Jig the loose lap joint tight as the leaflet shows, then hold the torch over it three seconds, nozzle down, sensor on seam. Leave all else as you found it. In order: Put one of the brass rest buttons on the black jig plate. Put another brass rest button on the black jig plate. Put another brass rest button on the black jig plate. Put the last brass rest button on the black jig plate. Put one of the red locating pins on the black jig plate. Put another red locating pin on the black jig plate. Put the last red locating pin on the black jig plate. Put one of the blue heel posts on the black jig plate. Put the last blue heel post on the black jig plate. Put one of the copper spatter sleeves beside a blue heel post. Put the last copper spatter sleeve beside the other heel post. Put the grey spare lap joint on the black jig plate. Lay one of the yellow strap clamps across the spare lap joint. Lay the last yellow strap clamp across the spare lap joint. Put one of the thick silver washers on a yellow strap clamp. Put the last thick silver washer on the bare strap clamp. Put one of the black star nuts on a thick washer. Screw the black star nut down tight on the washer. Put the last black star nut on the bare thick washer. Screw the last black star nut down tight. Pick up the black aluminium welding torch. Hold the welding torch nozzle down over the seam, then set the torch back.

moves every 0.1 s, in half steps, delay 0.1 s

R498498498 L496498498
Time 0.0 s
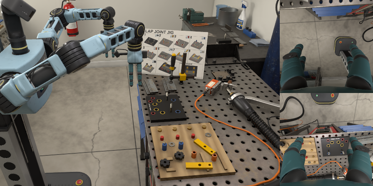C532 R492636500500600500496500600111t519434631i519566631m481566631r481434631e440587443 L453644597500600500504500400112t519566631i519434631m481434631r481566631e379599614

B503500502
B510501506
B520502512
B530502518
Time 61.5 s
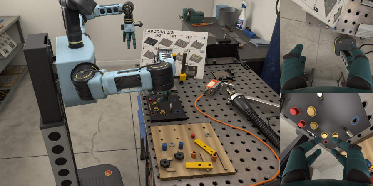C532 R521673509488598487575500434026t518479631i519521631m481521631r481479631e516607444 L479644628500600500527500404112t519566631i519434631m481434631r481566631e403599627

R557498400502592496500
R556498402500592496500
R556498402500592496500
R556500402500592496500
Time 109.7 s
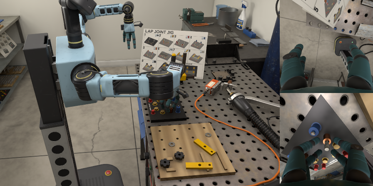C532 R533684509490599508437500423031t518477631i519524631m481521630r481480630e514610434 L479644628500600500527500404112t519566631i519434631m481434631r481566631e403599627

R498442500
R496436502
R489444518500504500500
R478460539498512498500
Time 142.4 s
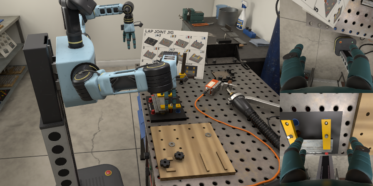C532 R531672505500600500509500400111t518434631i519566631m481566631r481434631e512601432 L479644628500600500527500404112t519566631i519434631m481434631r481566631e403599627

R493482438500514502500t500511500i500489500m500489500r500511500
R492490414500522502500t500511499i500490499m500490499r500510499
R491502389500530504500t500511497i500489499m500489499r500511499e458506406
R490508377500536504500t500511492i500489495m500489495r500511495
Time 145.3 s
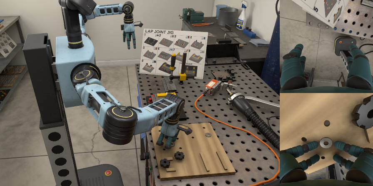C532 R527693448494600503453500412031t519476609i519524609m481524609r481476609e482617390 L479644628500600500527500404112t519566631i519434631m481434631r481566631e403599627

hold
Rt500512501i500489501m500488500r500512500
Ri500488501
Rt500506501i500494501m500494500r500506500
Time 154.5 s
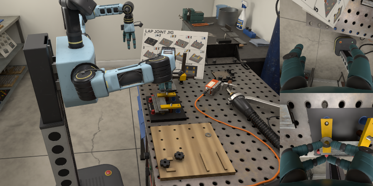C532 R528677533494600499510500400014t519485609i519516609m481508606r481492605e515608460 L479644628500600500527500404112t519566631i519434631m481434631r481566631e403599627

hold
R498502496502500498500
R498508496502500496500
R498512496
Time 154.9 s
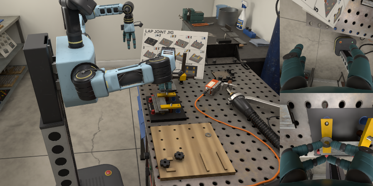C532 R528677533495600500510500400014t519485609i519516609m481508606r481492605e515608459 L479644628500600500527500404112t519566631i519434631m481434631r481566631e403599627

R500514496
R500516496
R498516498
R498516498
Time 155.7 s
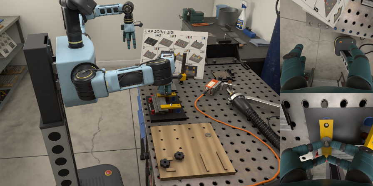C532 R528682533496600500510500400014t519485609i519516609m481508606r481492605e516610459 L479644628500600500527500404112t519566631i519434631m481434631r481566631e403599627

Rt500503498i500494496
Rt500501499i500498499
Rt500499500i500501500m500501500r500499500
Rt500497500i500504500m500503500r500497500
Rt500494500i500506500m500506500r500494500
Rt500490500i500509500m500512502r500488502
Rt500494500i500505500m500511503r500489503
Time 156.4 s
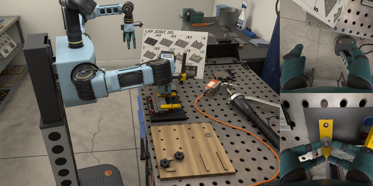C532 R528682532496600500510500400021t519482609i519519609m481511606r481489605e516610459 L479644628500600500527500404112t519566631i519434631m481434631r481566631e403599627

Rt500498500i500502500m500509503r500491503
R498496498
R502482494
R507468484500502500500
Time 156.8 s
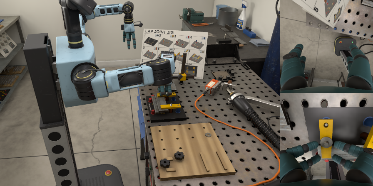C532 R528682533496600500510500400031t519476609i519524609m481522609r481478608e516610459 L479644628500600500527500404112t519566631i519434631m481434631r481566631e403599627

R520466463500508500500
R533474437500516500500t500499500i500501500m500501500r500499500
R550486412500526500500
R561496393500534500500
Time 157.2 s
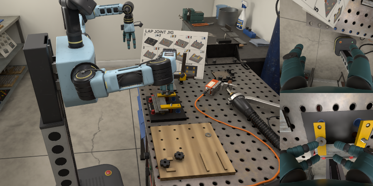C532 R531677528496600500506501400031t519476609i519524609m481523609r481477609e516608454 L479644628500600500527500404112t519566631i519434631m481434631r481566631e403599627

R567502383500540502500e494496416
R569502381500544502500
R569500381498546502500
R568502379498548502500
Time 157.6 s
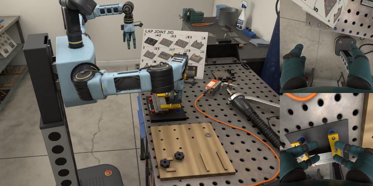C532 R543677509495600502484501401032t519476609i519524609m481524609r481477609e515607439 L479644628500600500527500404112t519566631i519434631m481434631r481566631e403599627

R568502379498548500500
R570504379500548500500
R570502379500546500500
R567502381500542500500
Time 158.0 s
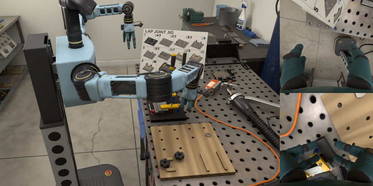C532 R555678489495600503457501410032t519476609i519524609m481524609r481476609e512608427 L479644628500600500527500404112t519566631i519434631m481434631r481566631e403599628

R563504387500538500500
R557508400498532500500
R541518426498522500500
R526526451498514500500
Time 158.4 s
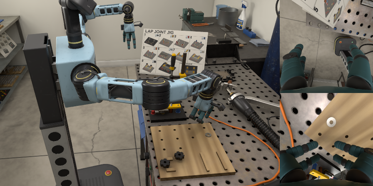C532 R567679470495600505437501423032t519476609i519524609m481524609r481476609e510611420 L479644628500600500527500404112t519566631i519434631m481434631r481566631e403599628

R513522475
hold
hold
hold
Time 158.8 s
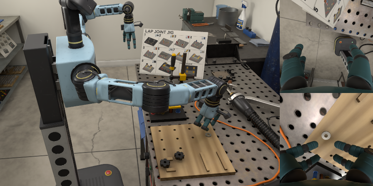C532 R570682464495600504432500427032t519476609i519524609m481524609r481476609e510613420 L480644628500600500527500404112t519566631i519434631m481434631r481566631e403599628

hold
R498518500e504500508
R496538502
R496550502
R496552500
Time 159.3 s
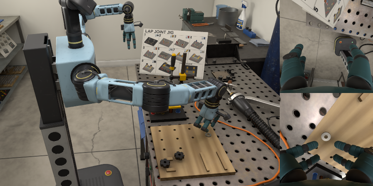C532 R570685464495600504432500427032t519476609i519524609m481524609r481476609e510613420 L479644628500600500527500404112t519566631i519434631m481434631r481566631e403599627

R498542498
R498530498
R498516498
hold
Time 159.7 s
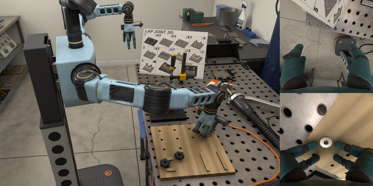C532 R570693464495600504432500427032t519476609i519524609m481524609r481476609e511616421 L479644628500600500527500404112t519566631i519434631m481434631r481566631e403599627

hold
Rt500506501i500494501m500494500r500506501
Rt500512501i500488501m500488500r500512500
hold
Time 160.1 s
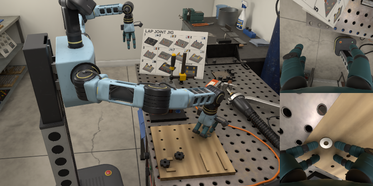C532 R570693464496600504432500427030t519477608i519523608m481523609r481478609e511616421 L479644628500600500527500404112t519566631i519434631m481434631r481566631e403599627

Rt500500499i500499500m500498499r500502499
Rt500502498i500495497m500497497r500503497
Rt500504498i500493497m500495497r500504497
Rt500505499i500493498r500506498
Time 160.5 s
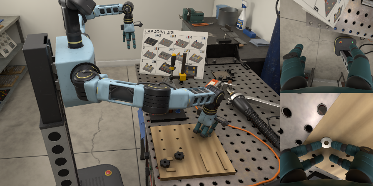C532 R570693464496600504432500427017t519483608i519517608m481514608r481486608e511616421 L479644628500600500527500404112t519566631i519434631m481434631r481566631e403599627

Ri500493497m500496498r500504498
hold
R498508498
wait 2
R498504498
R498502498
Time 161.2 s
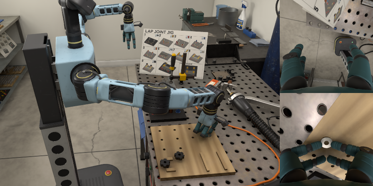C532 R570693464496600504432500427016t519484608i519517608m481509605r481491605e511616422 L479644628500600500527500404112t519566631i519434631m481434631r481566631e403599627

R498496498
R498490498
R496476500
R492458504500498500500
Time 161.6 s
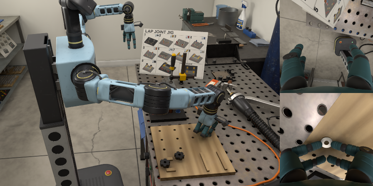C532 R570692464496600504432500427016t519484609i519517609m481509605r481491605e511616421 L480644628500600500527500404112t519566631i519434631m481434631r481566631e403599627

R479442517500488500500t500505497i500492496m500499500r500501500
R462436536500474500500
R441442559500462500500
R426454577500454500500
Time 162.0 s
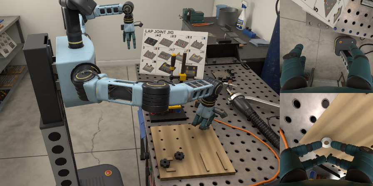C532 R566683468496600504439500421016t519484609i519517609m481508605r481492605e510612420 L479644628500600500527500404112t519566631i519434631m481434631r481566631e403599627

R420468584500448500500
R418476584500446502500e507478522
R416482584500446502500
R416482584500446502500
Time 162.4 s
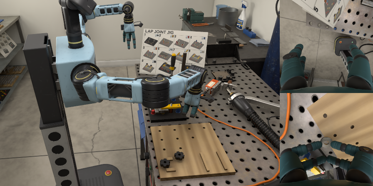C532 R553677482496600502465500406016t519484609i519517609m481508605r481492605e510608420 L479644628500600500527500404112t519566631i519434631m481434631r481566631e403599627

R414482586500446502500
R414482588502448502500
R422488583502454502500
R433498569502464502500
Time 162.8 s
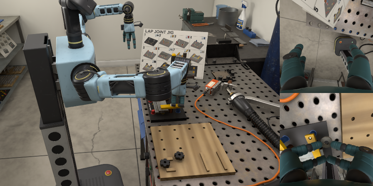C532 R539674497495600500495500400016t519484609i519517609m481508605r481492605e512606426 L479644628500600500527500404112t519566631i519434631m481434631r481566631e403599627

R452514548502476500500
R471524527502486500500
R486522509
hold
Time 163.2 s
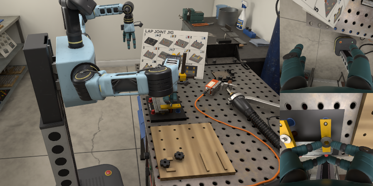C532 R531677505495600499509500400016t519484609i519517609m481508605r481492605e514606433 L479644628500600500527500404112t519566631i519434631m481434631r481566631e403599627

R498504498
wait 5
R500500496
hold
hold
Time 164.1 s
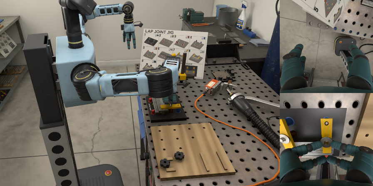C532 R531678505495600500510500400016t519484609i519517609m481508605r481492605e514607433 L479644628500600500527500404112t519566631i519434631m481434631r481566631e403599627

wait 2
R498502498
R498506498
R498512498
R498514498
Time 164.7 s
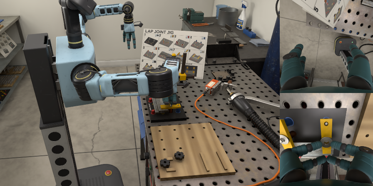C532 R531678505495600500510500400016t519484609i519517609m481508605r481492605e514607433 L479644628500600500527500404112t519566631i519434631m481434631r481566631e403599627

R498516498
R498516496
R498514496
hold
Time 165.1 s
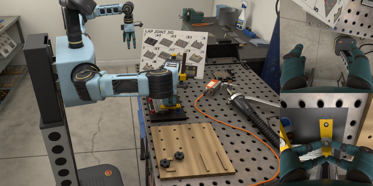C532 R531681505494600500510500400016t519484609i519517609m481508605r481492605e514608433 L479644628500600500527500404112t519566631i519434631m481434631r481566631e403599627

R498502498
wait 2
Rt500503498i500496497
Rt500499500i500500499
Rt500498500i500502500m500502500r500498500
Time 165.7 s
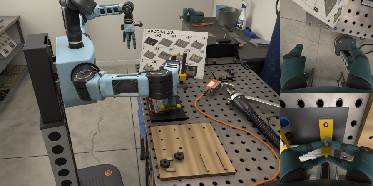C532 R531682505495600500510500400016t519484609i519517609m481508605r481492605e514609433 L479644628500600500527500404112t519566631i519434631m481434631r481566631e403599627

R498500498t500495500i500505500m500505500r500495500
Rt500493500i500507500m500512501r500488501
Rt500495500i500505500m500512503r500488503
Rm500510503r500490503
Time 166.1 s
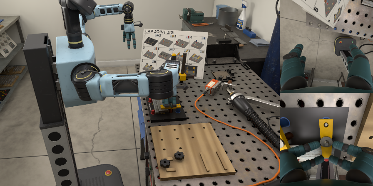C532 R531682505495600500510500400027t519478609i519522609m481515606r481485606e514609433 L479644628500600500527500404112t519566631i519434631m481434631r481566631e403599627

hold
R498490498
R498472498
R498454498r500499501
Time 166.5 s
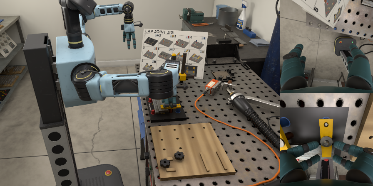C532 R531681505495600500510500400030t519477609i519523609m481522608r481478608e514608433 L479644628500600500527500404112t519566631i519434631m481434631r481566631e403599627

R498440498e494470500
R498444498
hold
hold
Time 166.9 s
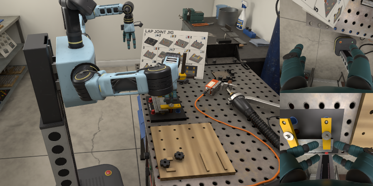C532 R531672505495600500510501400030t519477609i519523609m481523608r481477609e513604432 L479644628500600500527500404112t519566631i519434631m481434631r481566631e403599627

hold
hold
Rm500501501
R498498498t500495507i500505507m500506508r500495507
Rt500482517i500518517m500519518r500482517
